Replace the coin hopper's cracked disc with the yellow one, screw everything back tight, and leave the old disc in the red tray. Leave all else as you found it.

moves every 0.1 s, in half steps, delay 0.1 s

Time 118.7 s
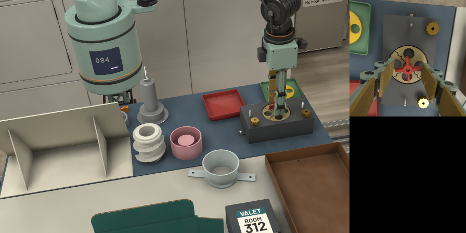C538 R563731549500600500492500400060e500563604

R500500500500586500500
R500500500500586500500
R500500500500586500500
R500500500500586500500
R500500500500586500500
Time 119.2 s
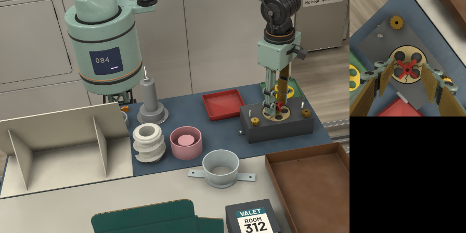C538 R563731549500600500424500435060e500563604

R500500500500586500500
R500500500500586500500
R500500500500584500500
R500500500500584500500
R502500500500586500500
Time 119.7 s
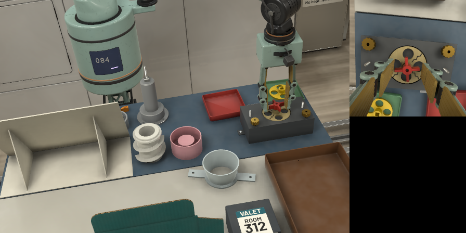C538 R563731549500600500400500506060e500563604

R502500500500586498500
R500500500500586498500
R498498500500582500500
R500498500500560500500
R500500502500536500482
